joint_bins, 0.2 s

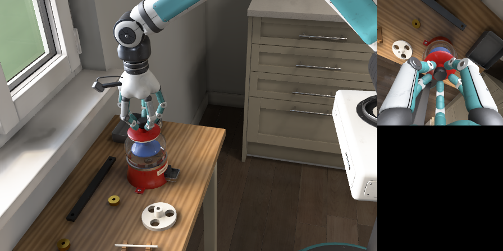R joints 2 35 88 0 57 120, 655 -18 188, 0 0 -100, -52 -85 0, 38, tips 0 -27 147, 26 -8 147, 16 22 147, -16 22 146, -26 -8 147. Torso joints 654. Base. Camera 384 862 801, 14 -81 -57, -99 -14 -4

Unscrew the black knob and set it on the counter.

128 128 128 128 129 210 59 128 130 128 126 129 128 127 126 128 129 127 128 130 129 128 128 128 128 128
